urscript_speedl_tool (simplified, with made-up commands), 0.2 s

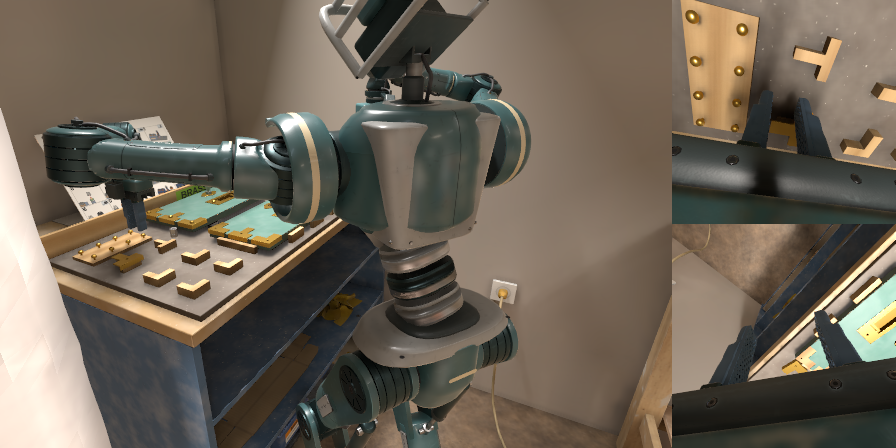R 109 233 1079, 0 100 0, -89 0 -45, 60. L -479 369 881, 0 100 0, 89 0 -46, 24. Base. Camera 461, 0 39 92, 100 1 0

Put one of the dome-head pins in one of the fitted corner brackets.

right: speedl(in_tool([0.000, 0.000, 0.000, 0.00, 0.00, 0.00]), a=5)
right: rq_move(115)
left: speedl(in_tool([-0.202, -0.126, 0.002, 0.00, 0.00, 0.00]), a=5)
left: rq_move(200)
set_base([0.000, 0.000, 0.00])
